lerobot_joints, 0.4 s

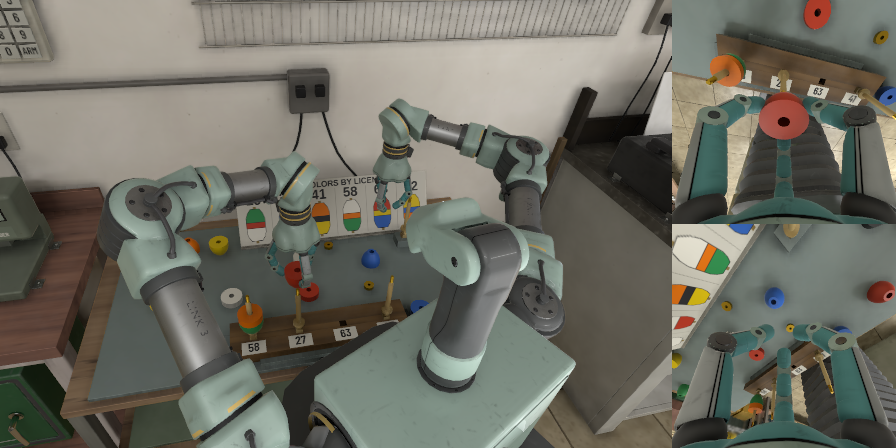R joints 110 56 -101 89 -118 117 3, 512 -378 236, 0 0 -100, -99 17 1, 26, tips 0 -21 147, 18 10 146, -18 10 146. L joints 119 6 -107 97 -88 89 -15, 429 -44 244, 0 0 -100, 31 -95 0, 48, tips 0 32 146, 28 -16 146, -28 -16 145. Torso joints 288. Base. Camera -112 277 890, 61 -48 -63, -59 -80 3
{"right_j1.pos": 109.6, "right_j2.pos": 55.6, "right_j3.pos": -101.3, "right_j4.pos": 88.9, "right_j5.pos": -118.1, "right_j6.pos": 116.9, "right_j7.pos": 3.3, "right_grip.pos": 18, "right_thumb_x.pos": 0.0, "right_thumb_y.pos": -21.4, "right_thumb_z.pos": 146.6, "right_index_x.pos": 17.9, "right_index_y.pos": 10.0, "right_index_z.pos": 146.3, "right_middle_x.pos": -18.1, "right_middle_y.pos": 10.4, "right_middle_z.pos": 146.2, "left_j1.pos": 118.9, "left_j2.pos": 5.7, "left_j3.pos": -106.7, "left_j4.pos": 96.9, "left_j5.pos": -88.3, "left_j6.pos": 89.0, "left_j7.pos": -15.0, "left_grip.pos": 34, "left_thumb_x.pos": 0.0, "left_thumb_y.pos": 31.6, "left_thumb_z.pos": 145.6, "left_index_x.pos": 27.5, "left_index_y.pos": -16.2, "left_index_z.pos": 145.8, "left_middle_x.pos": -27.7, "left_middle_y.pos": -16.1, "left_middle_z.pos": 145.5, "t1.pos": 288.1, "forward.pos": 0.0, "left.pos": 0.0, "turn_left.pos": 0.0}

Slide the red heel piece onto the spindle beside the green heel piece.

{"right_j1.pos": 109.0, "right_j2.pos": 56.6, "right_j3.pos": -105.7, "right_j4.pos": 69.9, "right_j5.pos": -118.6, "right_j6.pos": 114.8, "right_j7.pos": -16.1, "right_grip.pos": 18, "right_thumb_x.pos": 0.0, "right_thumb_y.pos": -21.4, "right_thumb_z.pos": 146.6, "right_index_x.pos": 17.8, "right_index_y.pos": 9.9, "right_index_z.pos": 146.4, "right_middle_x.pos": -18.1, "right_middle_y.pos": 10.3, "right_middle_z.pos": 146.3, "left_j1.pos": 118.9, "left_j2.pos": 5.8, "left_j3.pos": -106.7, "left_j4.pos": 96.9, "left_j5.pos": -88.3, "left_j6.pos": 89.0, "left_j7.pos": -15.1, "left_grip.pos": 23, "left_thumb_x.pos": 0.0, "left_thumb_y.pos": 8.9, "left_thumb_z.pos": 136.5, "left_index_x.pos": 0.4, "left_index_y.pos": -0.1, "left_index_z.pos": 131.8, "left_middle_x.pos": 0.8, "left_middle_y.pos": 0.4, "left_middle_z.pos": 131.0, "t1.pos": 288.1, "forward.pos": 0.0, "left.pos": -0.1, "turn_left.pos": 0.0}
